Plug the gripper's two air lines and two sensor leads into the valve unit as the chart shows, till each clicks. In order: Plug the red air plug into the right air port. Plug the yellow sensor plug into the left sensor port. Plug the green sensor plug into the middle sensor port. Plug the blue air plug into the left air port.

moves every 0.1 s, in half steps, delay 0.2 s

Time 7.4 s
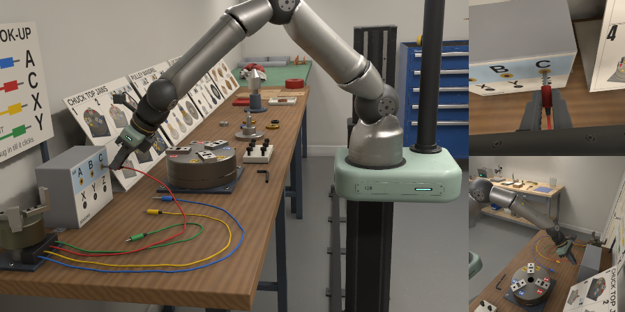C517 R419592550438578513521500598013e528498567

R486500501
R483500502
R485500503
R484500505
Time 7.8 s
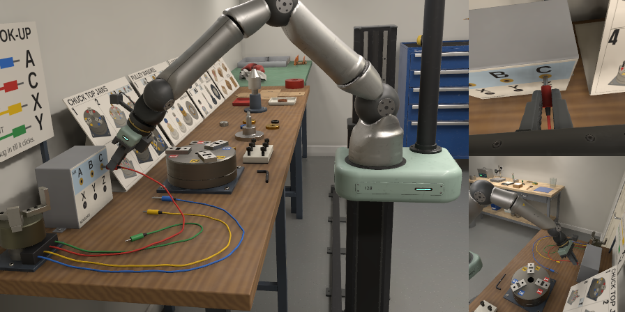C517 R417592551439578513521500598013e526499567

R479500505e489510512
R478500504e489512508
R474500507e487512502
R472500506e489512499
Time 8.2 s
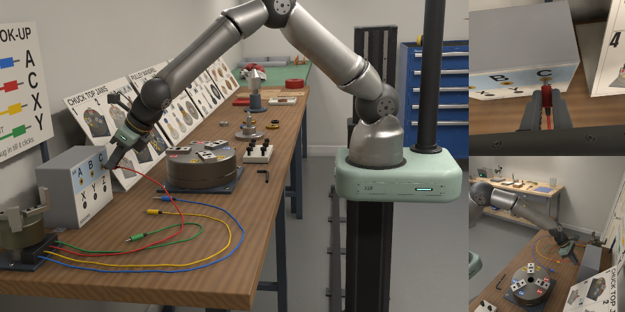C517 R416591551440579513521500598013e525501570

R477500506
R485500503
R495500502
R500500500
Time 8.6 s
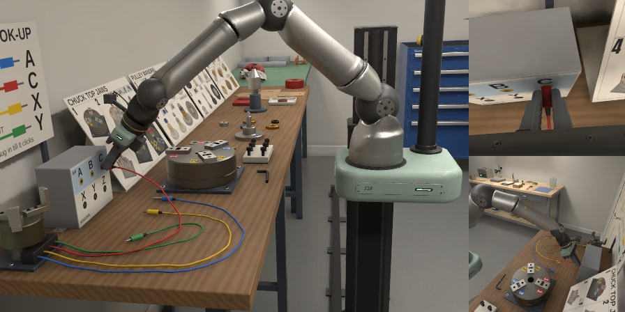C517 R414592551439578513521500598013e524502570

R502500501
hold
hold
R502500501500502500510
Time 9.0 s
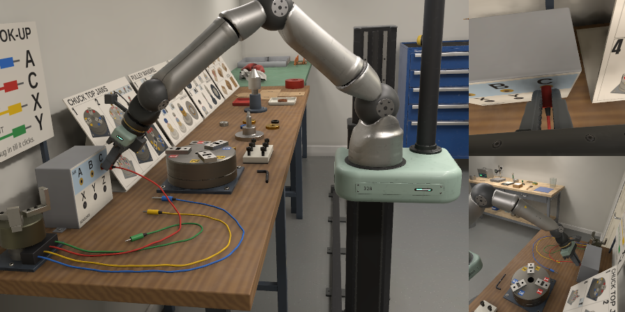C517 R414592551438577513521500598013e524501569

hold
hold
hold
R503496499
R514486496
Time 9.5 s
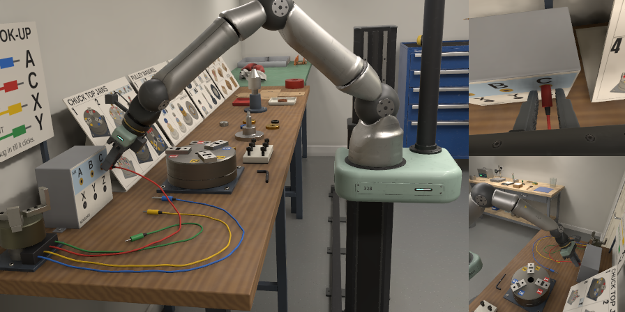C517 R414592551438577513521500598023e525501569

R527476492
R548472482
R565482471
R576508459
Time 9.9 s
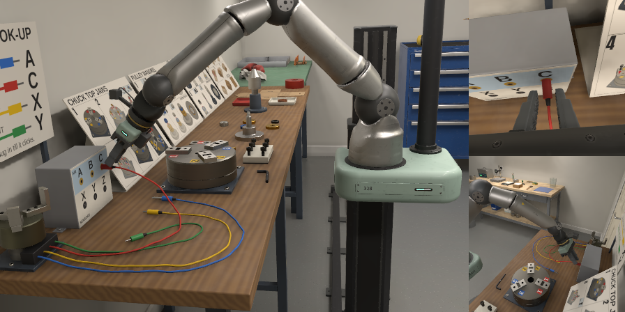C517 R420587549438577513521500598023e530496568

R578534455
R579544454502502501500e533486454
R578544455
R574542455
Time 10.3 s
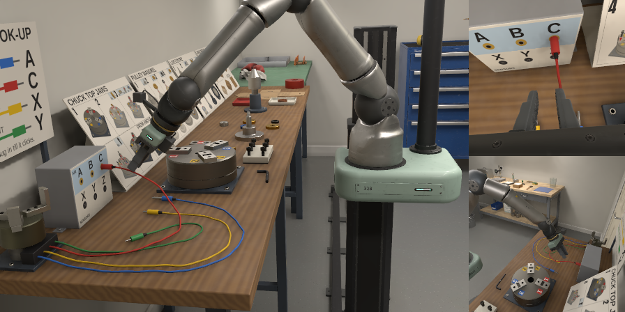C517 R437592540438577514522500598023e539491559

R567540459
R553532469500502500500
R535522480
R516510491
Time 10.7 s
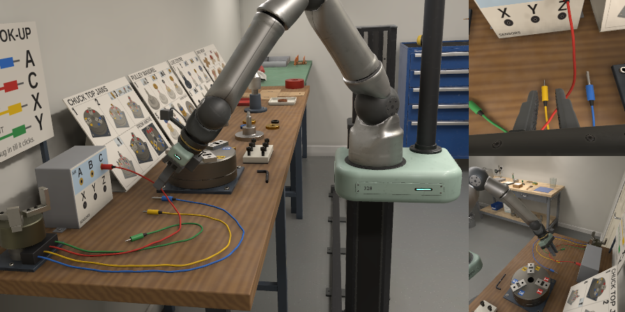C517 R452601531437577514522500597023e545490550

hold
hold
R479498500
R461500502
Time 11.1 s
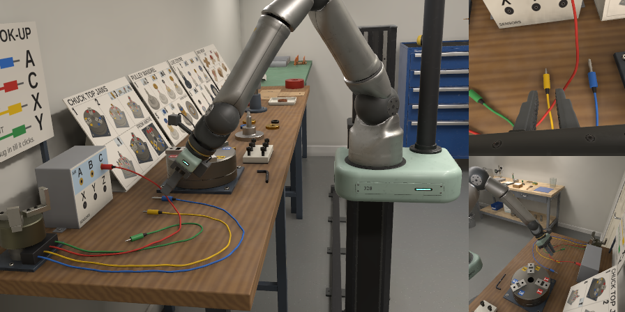C517 R454602530438577515523500597023e546490549

R447518506
R448536509502502501500
R471550507e465536481
R497554505
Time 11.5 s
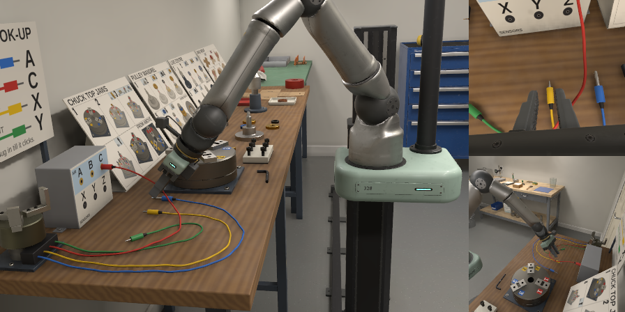C517 R444606531438577515523499597023e538496548

R509544505
R508530502
R504514502
hold
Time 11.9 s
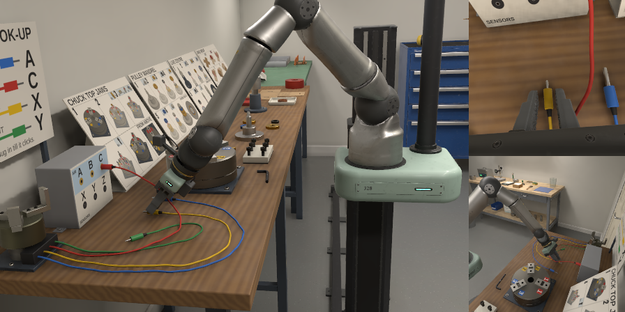C517 R444615532438577516524499597023e535501543

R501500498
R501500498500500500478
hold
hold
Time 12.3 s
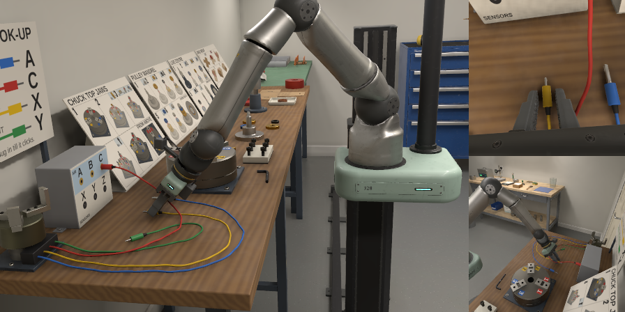C517 R444616532438576516524499597011e535501542

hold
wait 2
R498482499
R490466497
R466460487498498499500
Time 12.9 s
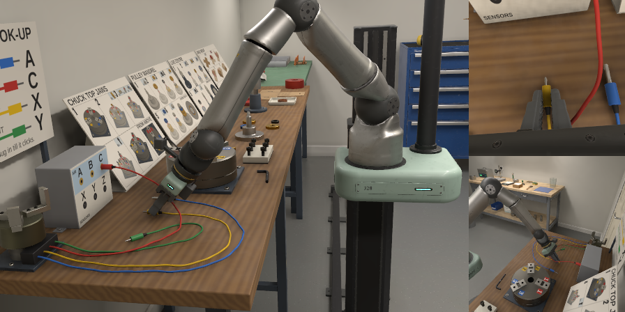C517 R444615532438576516524499597011e535500543

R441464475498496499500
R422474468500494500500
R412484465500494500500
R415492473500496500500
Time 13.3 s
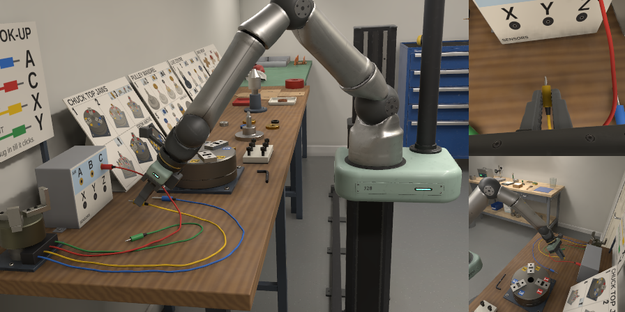C517 R433607527438577514521500598011e530502549

R425496483500496500500
R446502491e465538515
R464506499
R483504502
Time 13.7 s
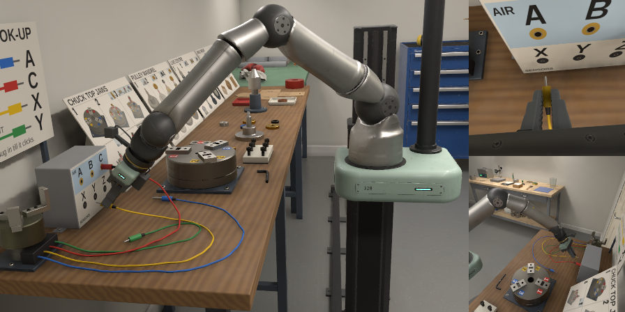C517 R416606523438577512519499598011e520512552

R496500500
hold
hold
R500500500498500487500
R499498502493500474500
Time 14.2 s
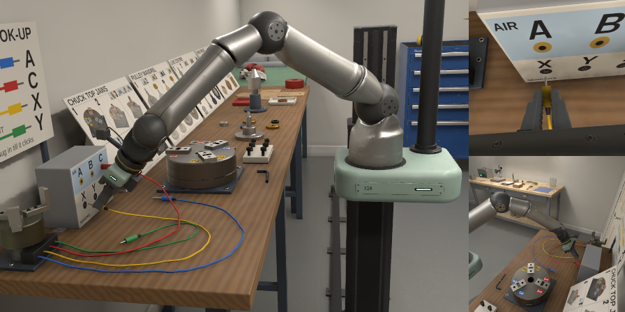C517 R414607523437577512518499598011e519514552

R497498505492500468500
R500496500494498469500
R501498498497498480500
hold
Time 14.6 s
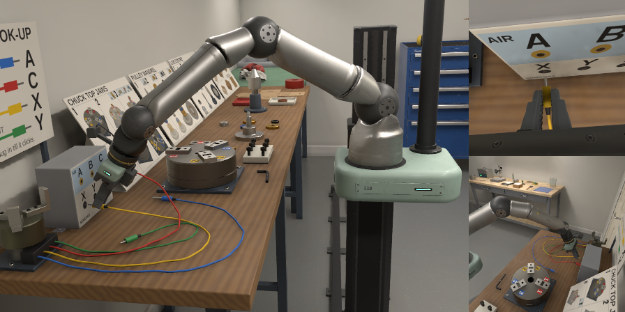C517 R414606523453588509518500598010e512520561

R502500501
hold
R499500502
hold
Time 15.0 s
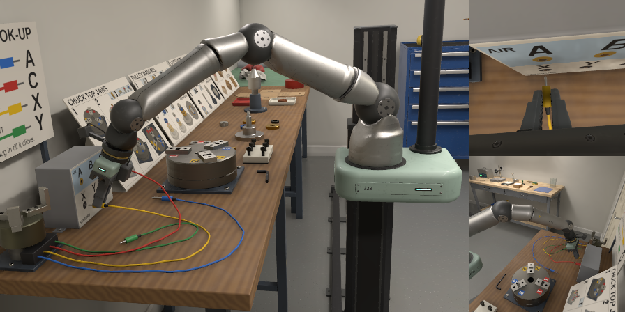C517 R414606523458590508518500598011e512521562

R495500502
R490500502
R489500503
R489500503
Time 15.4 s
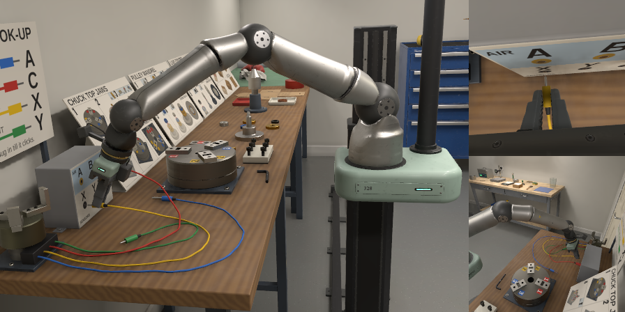C517 R413606524458590508518500598011e511521562

R489498503
R487500502
R486500504
R486500504
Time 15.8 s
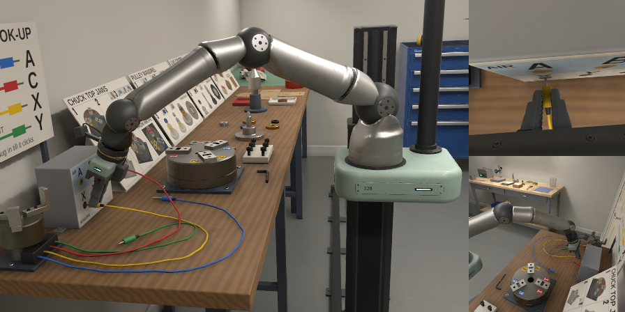C517 R411606524458591508518500598011e510524562

R486500504
R484500505
R481500506
R477500506
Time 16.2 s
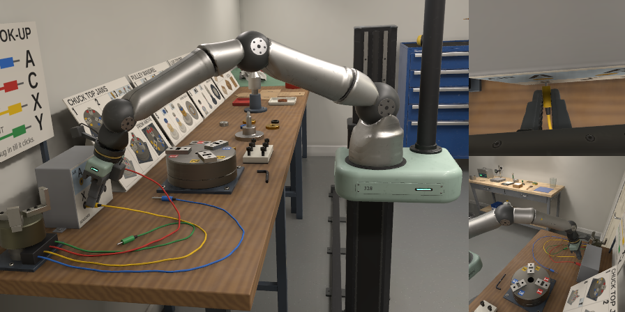C517 R410606524459591508518500598011e509526561

R484500505
R492500502
R496500503
R501500503500500504500
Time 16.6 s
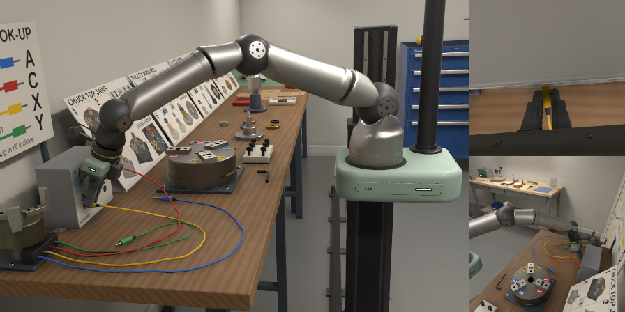C517 R409606524459591508518500598010e509527561

hold
hold
R501498503500502500512
hold
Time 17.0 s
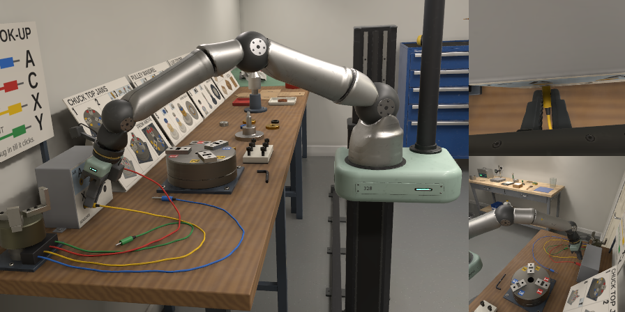C517 R409606524457590507518500598010e509525562

hold
R500500500
hold
R505488498
R514472494
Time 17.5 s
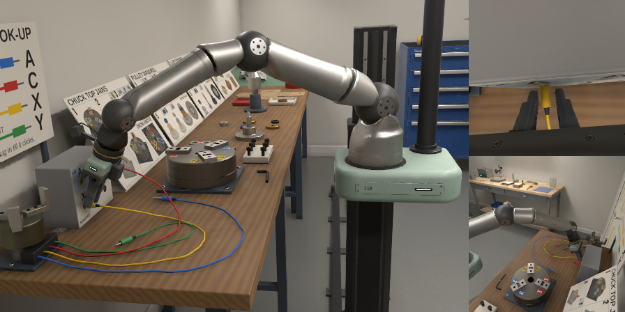C517 R409606525458590508518500598022e509525562

R529462488499492502500
R540462480498484504500e528444519
R543474478499478506500e528446524
R541490474498470508500
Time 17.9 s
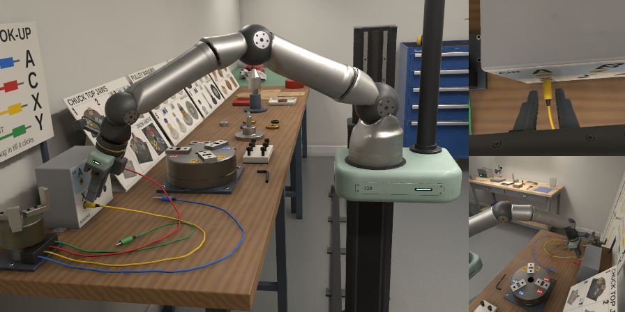C517 R413600523456590505514501599022e514516564

R536502474497466510500
R531504476497464510500
R529506475495464509500
R530508477495466509500
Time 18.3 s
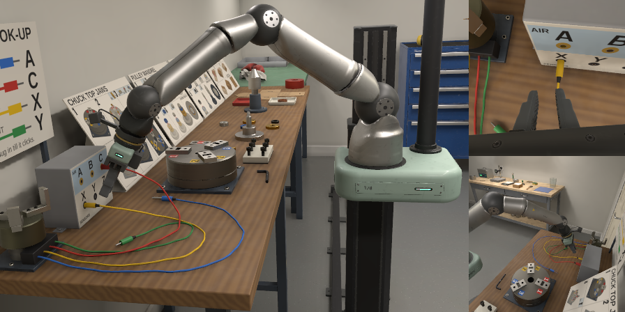C517 R422598517450586493491503600022e519508568

R531506476497466510500
R529506475496464512500
R530506477496464512500
R533506477497466510500
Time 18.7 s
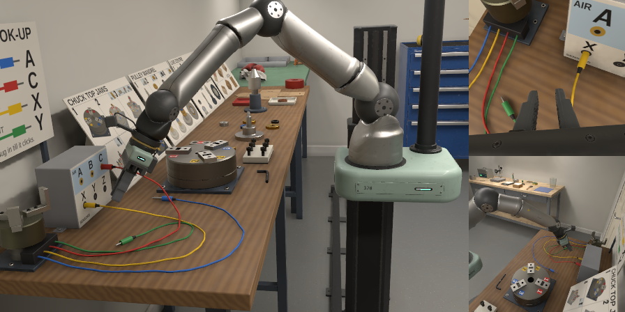C517 R429599512448582477464504593022e521504573

R534508475495466509500
R536508474495464509500
R536508474497468510500
R536508474498472508500
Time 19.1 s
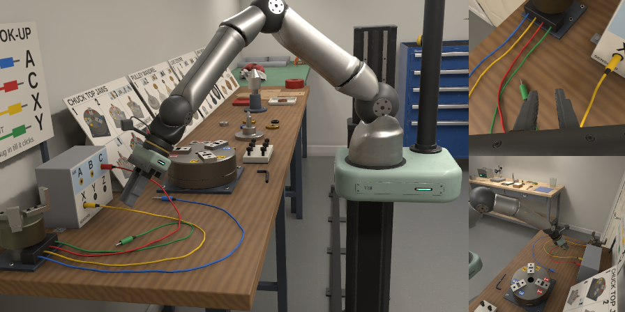C517 R436601507450577461441502580022e521504580

R526506482498482504500
hold
hold
hold
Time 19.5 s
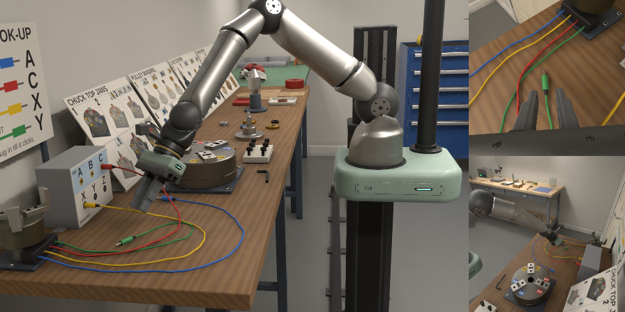C517 R442602502454574451428500569022e520504583

hold
hold
R490518488
R479536475
R472550467500498500500
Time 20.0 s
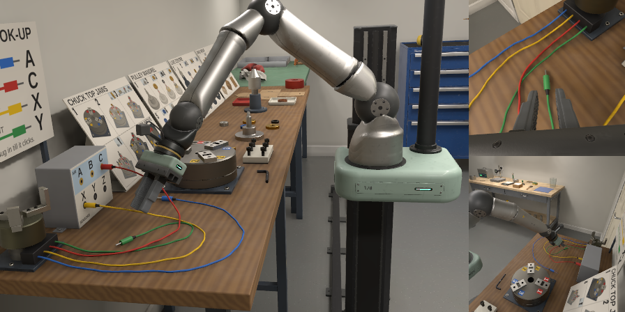C517 R442602502454574451428500569022e519506582

R472552472501498503500
R479544480
R491530486
R497514496
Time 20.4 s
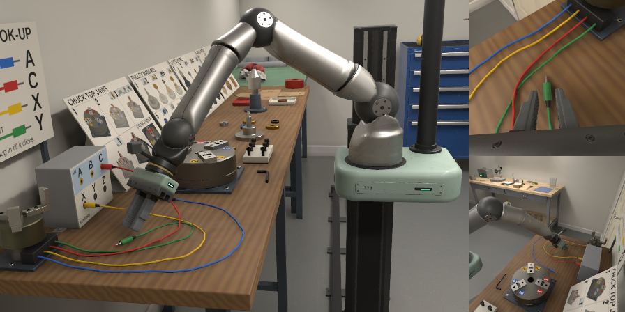C517 R437613495454574451427500568022e513514574

R498504499
hold
R499500502500500500478
R500500500
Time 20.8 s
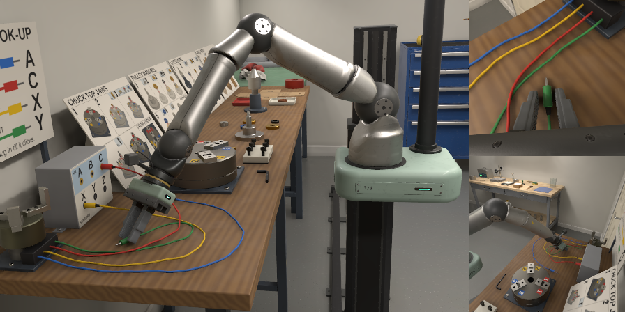C517 R436616494454574451427500568022e513515572

hold
hold
hold
hold
R500482500
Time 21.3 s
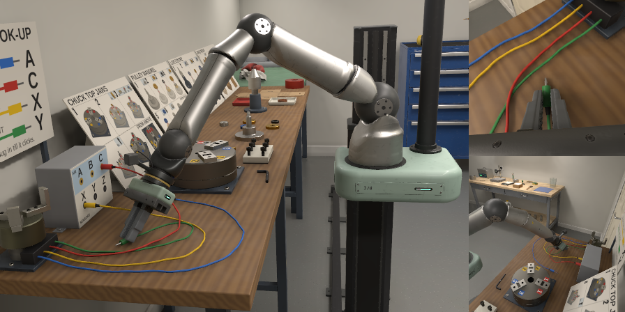C517 R436616494454574451427499568010e513515572

R500464500500502500500e505490525
R498448508500512500500e523466499
R493444517500524500500
R490452527500532500500
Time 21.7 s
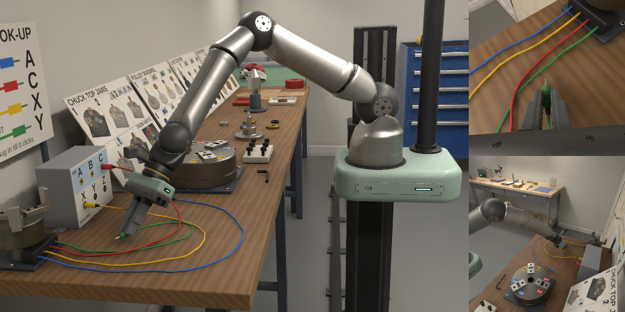C517 R435609496452574453430500571010e515511574

R485470542500536500500
R484486548500536500500
R483496550500534500500
R483502550502536501500
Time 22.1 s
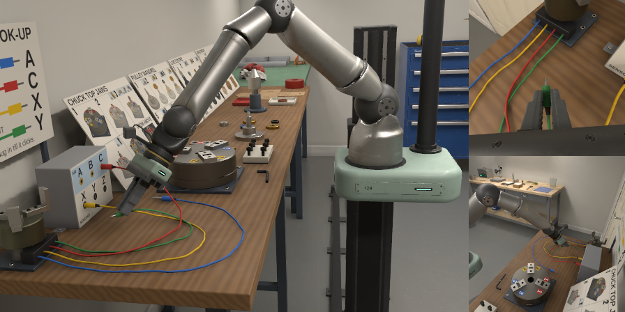C517 R433602503442574466450500587011e526501560

R484504548502536501500
R485504544501536503500
R484506551499536502500
R486504547500534500500
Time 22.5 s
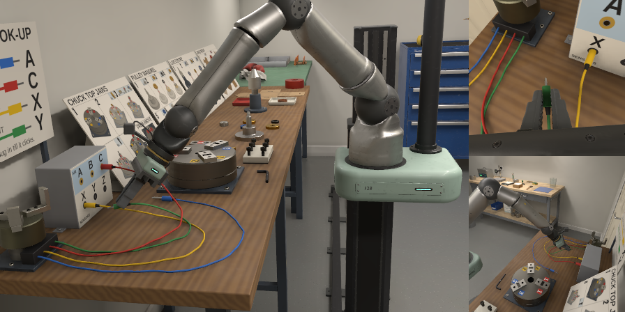C517 R429603514434573483475500597011e533501546

R486506552502534501500
R485508553502536501500
R483506554500534500500
R473508556500530500500
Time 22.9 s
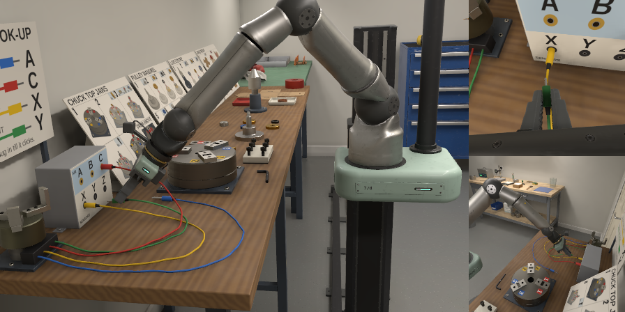C517 R426604525432573501502500600011e535504537

R466510552500524500500
R466512534500514500500
R472508519
R484504505
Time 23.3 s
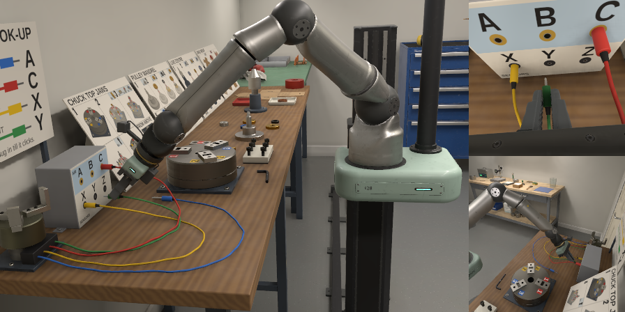C517 R419606536433573513520500598011e531509538

R495500502
hold
hold
R497500501
R495498502
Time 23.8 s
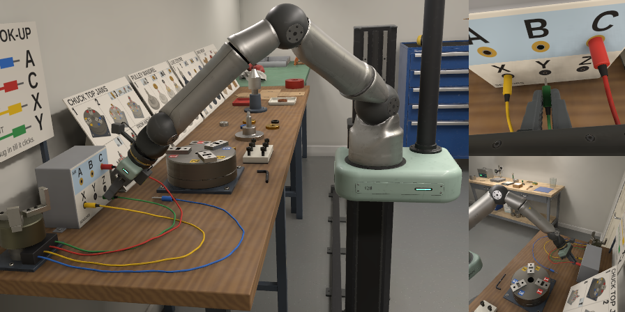C517 R417606537433573513520500598011e529510538

R490500502
R489500503
R489500503
R488500501
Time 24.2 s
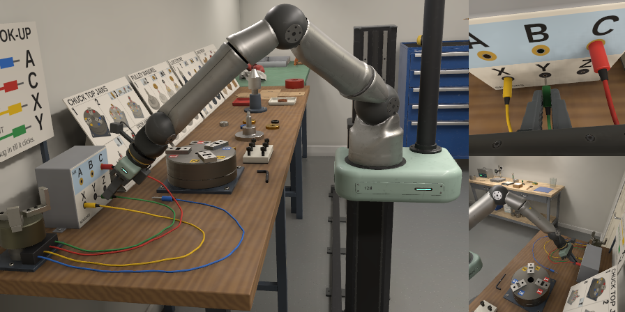C517 R415606537433573513520500598011e527511540

R487500502
R486500504
R485500503
R486500504
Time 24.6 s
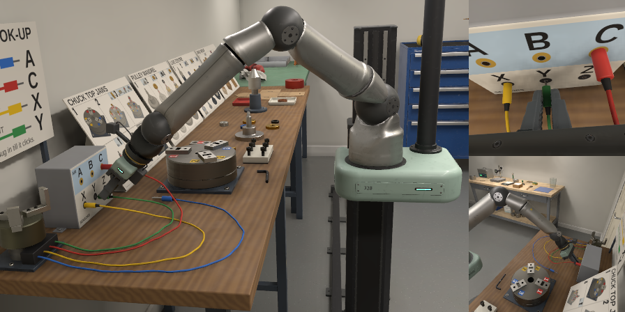C517 R413606537433573513520500598011e526512541

R482500504
R479500505
hold
R492500502
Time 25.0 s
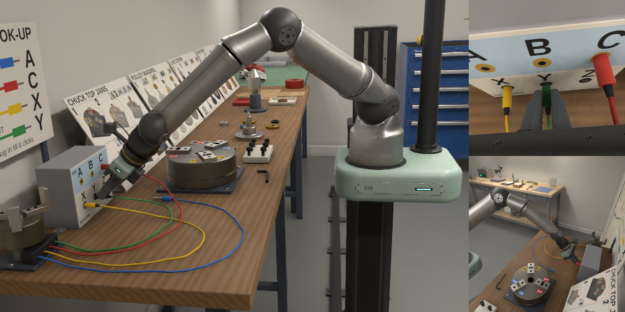C517 R412606538434574513520500598010e524513543

R497500501
R502500501
hold
hold
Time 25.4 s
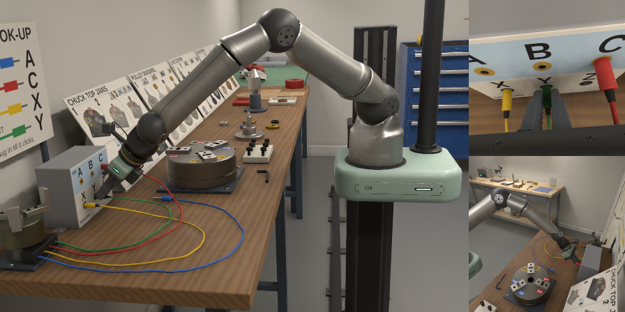C517 R411606538433573513519500598011e525512542

R502498501502502501512
hold
R503500499500500500500
hold
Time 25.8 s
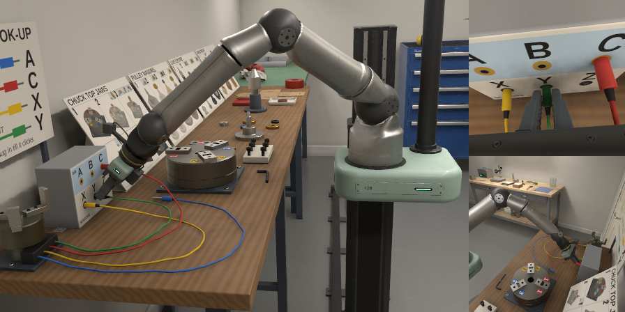C517 R412606538433573514520500598023e525513541

R503498499
R511488497e510486507
R527476496
R550466499
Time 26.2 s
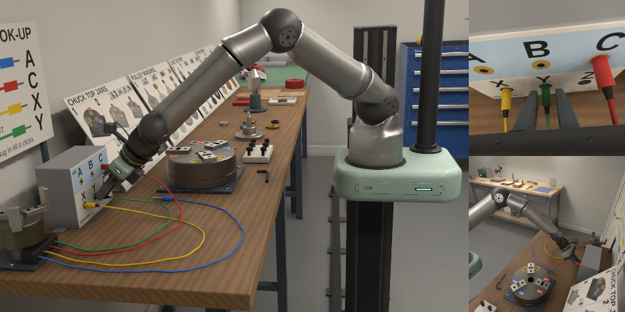C517 R412606538433573514520500598023e526511542

R572466504
R585482518499502497500
R593500529498506495500
R598510534499506493500
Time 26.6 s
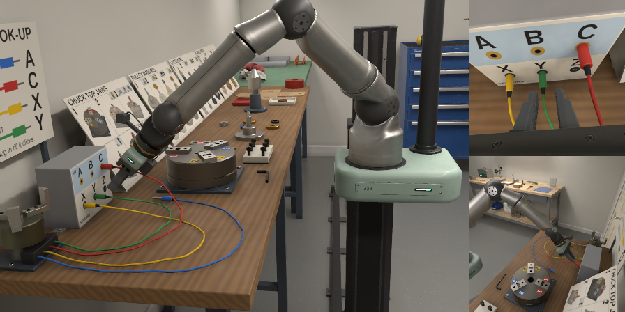C517 R425599538433573513520500598023e538501539

R600510533501506494500
R596512533501506494500
R586510530500506496500
R567508527500504496500
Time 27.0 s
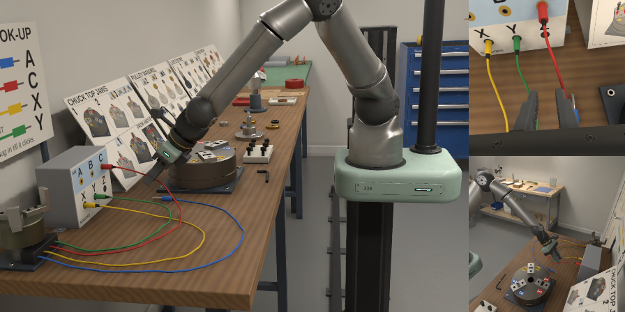C517 R447600546437576516524500597023e552494535

R546506515
R523504508
R508502502
hold
